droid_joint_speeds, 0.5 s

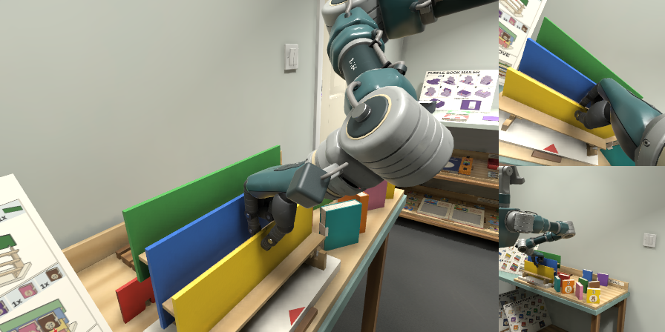R joints 83 8 -121 120 26 -100 131, 422 71 143, 25 -1 -97, 96 -11 25, 0, tips 15 38 124, 16 54 126, 7 44 63, -10 43 56, -22 42 51. Torso joints 787. Base. Camera 219 344 373, 59 -74 -34, -79 -61 -5

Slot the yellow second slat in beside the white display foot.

[-0.01, 0.00, -0.01, -0.01, -0.02, 0.00, 0.00, 1.00, -0.002, -0.003, 0.001, 0.000, 0.000, 0.000, 0.000, 0.000, 0.000, 0.000, 0.000, 0.000, 0.000, 0.000, 0.000, 0.000, 0.000, 0.000, 0.000]
